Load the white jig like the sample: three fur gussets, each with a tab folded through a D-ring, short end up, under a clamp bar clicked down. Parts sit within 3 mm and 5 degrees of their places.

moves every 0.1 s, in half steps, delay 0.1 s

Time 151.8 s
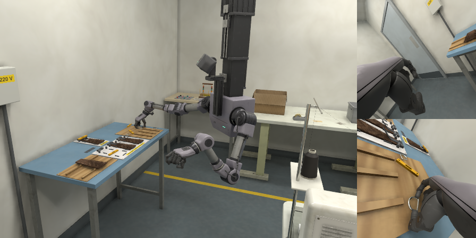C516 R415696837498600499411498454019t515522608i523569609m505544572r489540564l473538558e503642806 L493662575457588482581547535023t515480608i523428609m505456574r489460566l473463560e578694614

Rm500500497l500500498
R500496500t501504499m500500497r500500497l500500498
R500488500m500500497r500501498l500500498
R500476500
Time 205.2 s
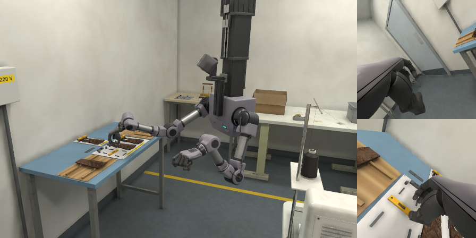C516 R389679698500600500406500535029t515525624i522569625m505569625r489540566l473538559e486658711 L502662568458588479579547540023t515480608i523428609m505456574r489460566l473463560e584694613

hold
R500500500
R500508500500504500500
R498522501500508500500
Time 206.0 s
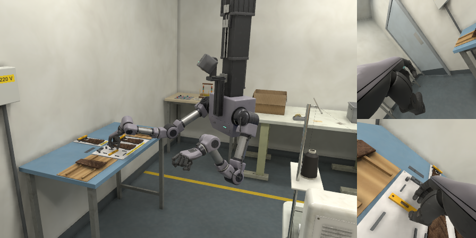C516 R389686698500600500409500542029t515525624i522569625m505569625r489540566l473538559e487658711 L502662568458588479579547540023t515480608i523428609m505456574r489460566l473463560e584694613

R500520500500502500500
R500514500
R500510500
hold
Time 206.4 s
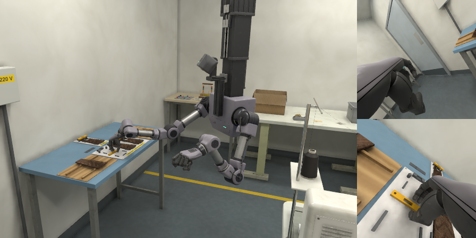C516 R389691698500600500410500544029t515525624i522569625m505569625r489540566l473538559e488659711 L502662568458588479579547540023t515480608i523428609m505456574r489460566l473463560e584694613

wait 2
Rt500503500i500497500m500497500
Rt500504500i500496500m500496500
Ri500496500m500496500
Rt500504500i500496500m500496500
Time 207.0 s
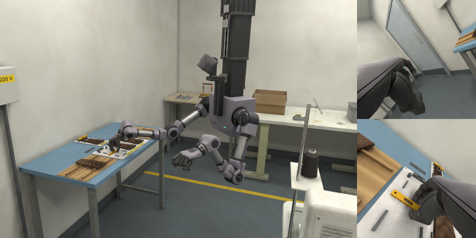C516 R389691698500600500410500544023t515528624i522566625m505566625r489540566l473538559e488660711 L502662568458588479579547540023t515480608i523428609m505456574r489460566l473463560e584694613

Rt500503500i500496500m500496500
Rt500503500i500496500m500495500
Rt500503500i500496500m500495500
Rt500503500i500496500m500495500
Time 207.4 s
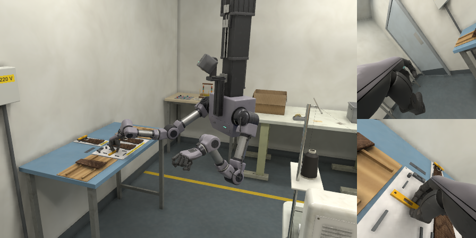C516 R389691698500600500410500544015t515531624i522561625m505561625r489540566l473538559e488660711 L502662568458588479579547540023t515480608i523428609m505456574r489460566l473463560e584694613

Rt500499500i500495500m500501500
Rt500504499i500498499m500498499
Rt501513496i500496498m500495497r500500498l500500498
Rt502521493i499493497m500491496r500500497
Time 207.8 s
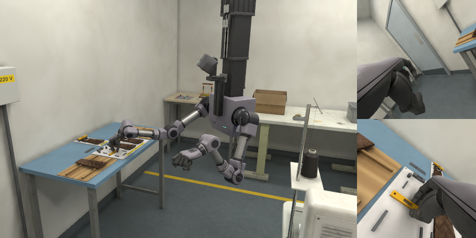C516 R389691698500600500410500544013t515531624i521559625m505559625r489540566l473538559e488660711 L502662568458588479579547540023t515480608i523428609m505456574r489460566l473463560e584694613

R500496500t502520493i499492497m500491496l500500497
R500488500i499491497r500500497
R499480498t502518494i499490497r500500497l500500498
R499474498l500500498
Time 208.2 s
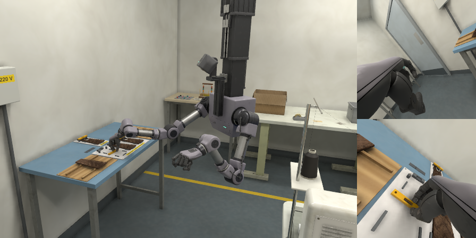C516 R389690698500600500410500544011t515533624i522559625m505559625r489540562l473538556e488659711 L502662568458588479579547540023t515480608i523428609m505456574r489460566l473463560e584694613

R499464503r500500497l500500498
R498452510
R492456531500498500500m500491496r500501497l500501498
R482474564500496500500
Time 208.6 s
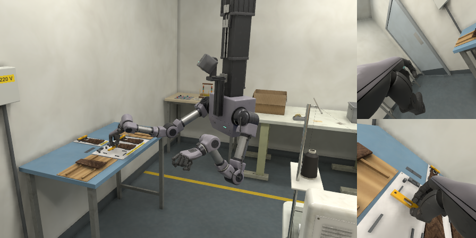C516 R389681700500600500410500544011t515533624i522559625m505559625r489540559l473538554e486657710 L502662568458588479579547540023t515480608i523428609m505456574r489460566l473463560e584694613

R478492588500494500500
R478500595500494500500r500501498l500501498
R477504593500494500500
R476506592
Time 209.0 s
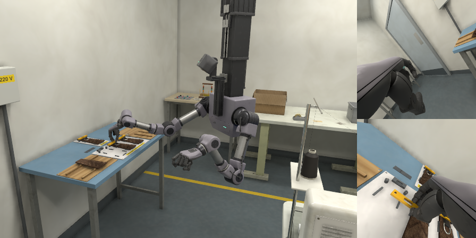C516 R384679719500600500408500540011t515533624i522559625m505559625r488542556l472539552e483658721 L502662568458588479579547540023t515480608i523428609m505456574r489460566l473463560e584694613

R478504579500496500500
R482502566500496500500
R487500549
R493500533500498500500
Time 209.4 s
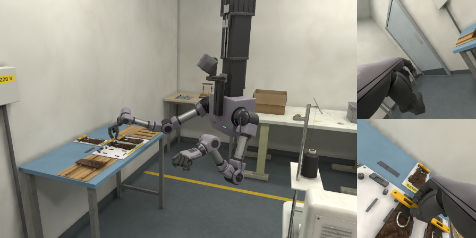C516 R380680735500600500407500537011t515533624i522559625m505559625r488542556l472539551e480657732 L502662568458588479579547540023t515480608i523428609m505456574r489460566l473463560e584694613

R496502518
R497500508
hold
R500500500
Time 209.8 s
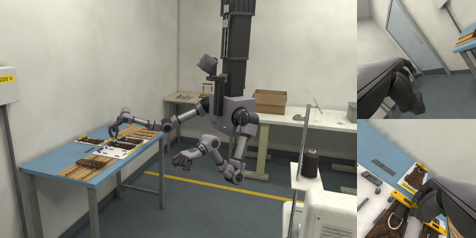C516 R379680739501600500407501536011t515533624i522559625m505559625r488542556l472539551e479656736 L502662568458588479579547540023t515480608i523428609m505456574r489460566l473463560e584694613

hold
R500508500498498501500
R498522501498494501500
R499526503497494499500
R501520502497496499500
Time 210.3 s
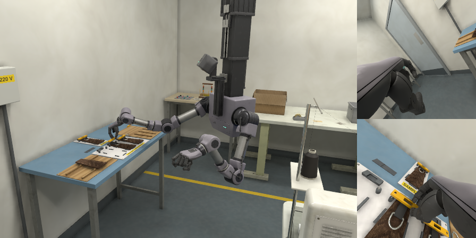C516 R378682739500600499406500534011t515533624i522559625m505559625r488542556l472539551e480657736 L502662568458588479579547540023t515480608i523428609m505456574r489460566l473463560e584694613

R501514502
R498508501
hold
R496500497
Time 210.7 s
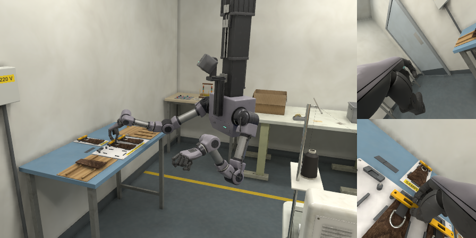C516 R379686739501600498405501533011t515533624i522559625m505559625r488542556l472539551e480658737 L502662568458588479579547540023t515480608i523428609m505456574r489460566l473463560e584694613

hold
R501500497
R504500498
hold
